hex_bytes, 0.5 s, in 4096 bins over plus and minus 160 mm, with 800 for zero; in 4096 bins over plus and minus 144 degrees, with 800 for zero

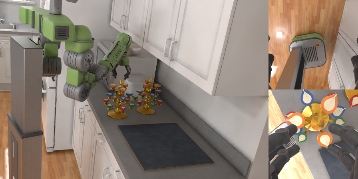R -12 602 1859, 1 97 23, 100 0 -2, 46, tips 18 -31 147, 18 31 147, -18 31 146, -18 -31 146. L -568 766 2068, 0 100 0, 92 0 39, 126, tips 18 74 147, 18 -74 147, -18 -74 147, -18 74 147. Base. Camera 893, 4 35 94, 99 -13 0

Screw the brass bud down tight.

54C6C26FF7B395089AA288008008008008008008008008008008008007FC7FB7FE800800800000800800800800800800800800800800800800800800800
